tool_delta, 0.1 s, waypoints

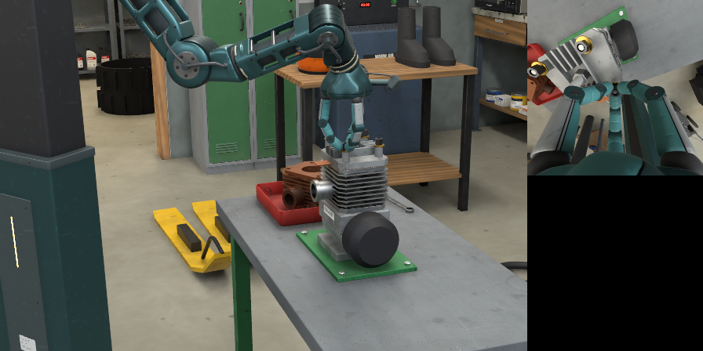R 150 408 1508, -1 100 0, -61 0 -79, 9, tips 0 -13 152, 11 6 151, -11 6 153. Base. Camera 664, -1 30 95, 100 3 0

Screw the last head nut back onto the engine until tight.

R501499499500500574491t500500500i500500500m501499499
